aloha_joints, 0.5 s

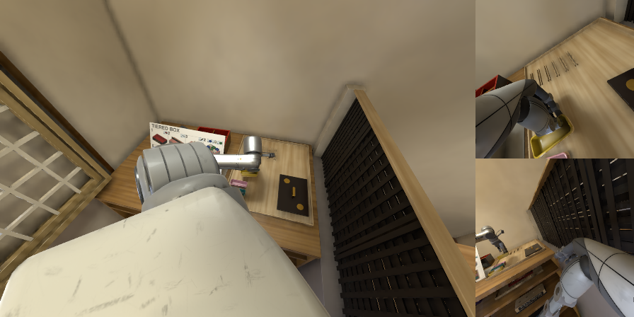R joints -60 5 10 138 91 -68 -27, 138 -164 125, 0 85 -52, 99 8 14, 104, tips 9 -10 133, 25 112 135, 6 113 135, -11 113 131. L joints -15 51 -10 120 22 -85 85, 393 511 82, -11 -21 -97, -50 -83 24, 0, tips 17 -43 134, 25 -58 134, 6 -56 133, -11 -44 71. Torso joints 917. Base. Head 64 48. Camera 85 73 764, 29 60 -75, 90 -43 0
[-0.262, 0.897, -0.182, 2.086, 0.381, -1.477, 1.490, 0.00, 0.017, -0.043, 0.134, 0.025, -0.058, 0.134, 0.006, -0.056, 0.133, -0.011, -0.044, 0.071, -1.038, 0.083, 0.168, 2.404, 1.586, -1.194, -0.477, 1.00, 0.009, -0.010, 0.133, 0.025, 0.112, 0.135, 0.006, 0.113, 0.135, -0.011, 0.113, 0.131, 0.917, 0.000, 0.000, 0.000, 1.122, 0.844]

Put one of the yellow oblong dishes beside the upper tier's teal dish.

[-0.372, 1.016, 0.095, 2.157, 0.619, -1.428, 1.365, 0.00, 0.020, -0.055, 0.130, 0.024, -0.054, 0.132, 0.006, -0.049, 0.129, -0.011, -0.044, 0.071, -1.039, 0.083, 0.167, 2.404, 1.585, -1.194, -0.477, 1.00, 0.009, -0.010, 0.133, 0.025, 0.112, 0.135, 0.007, 0.113, 0.135, -0.011, 0.113, 0.131, 0.917, 0.000, 0.000, 0.000, 1.121, 0.844]
